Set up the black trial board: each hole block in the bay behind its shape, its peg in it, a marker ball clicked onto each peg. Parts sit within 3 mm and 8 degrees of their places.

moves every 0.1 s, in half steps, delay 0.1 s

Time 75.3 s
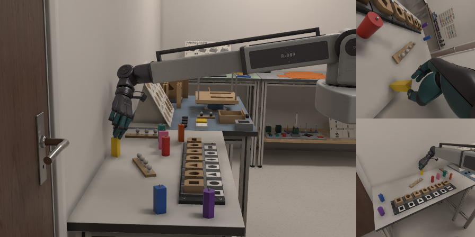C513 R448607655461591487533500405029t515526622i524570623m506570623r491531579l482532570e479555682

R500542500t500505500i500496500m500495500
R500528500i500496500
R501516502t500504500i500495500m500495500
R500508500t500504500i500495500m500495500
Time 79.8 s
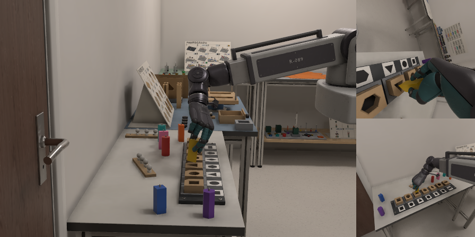C513 R516600602467593486544502410015t515531622i524562623m506561623r492528564l482531557e542546635

R494506501508500480500
R496510500507500486500
R498510501504500494500
R500510500t502508497i499497499l501500501
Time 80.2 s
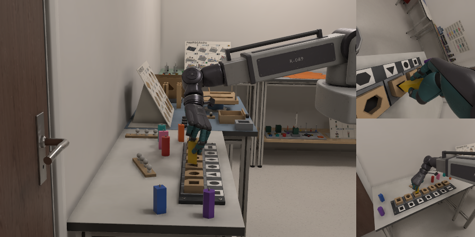C513 R516602602475596490544502410015t515531622i524562623m506561623r492528564l482531557e537547633

R498510501
R499510503
R499510503
R498512501
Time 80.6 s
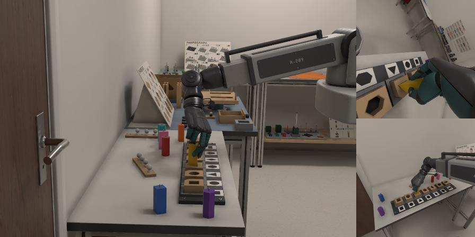C513 R516604602475596490544502410015t516531621i524563623m506561623r492528564l483531557e537549633

R498512501
R498510501
R499510503
R499510503
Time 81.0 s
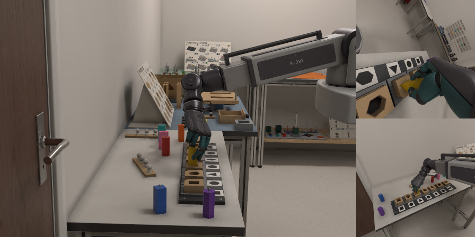C513 R516607602475596490544502410015t516531621i524563623m506561623r492528564l483531557e537551633

R498510501
R498510501
R499510503
R499506503
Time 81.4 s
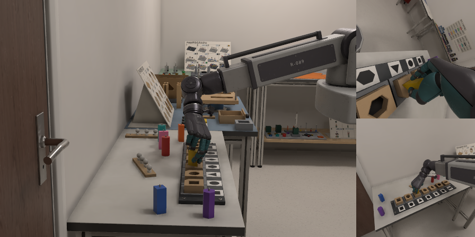C513 R516609602475596490544502410015t516531621i524563623m506561623r492528564l483531557e537553633

hold
Ri499494499m500495498
Rt501509498
Rt500507498i499495499m500496498l501500500
Rt500503500i500499500m500499500r500500499l501500500
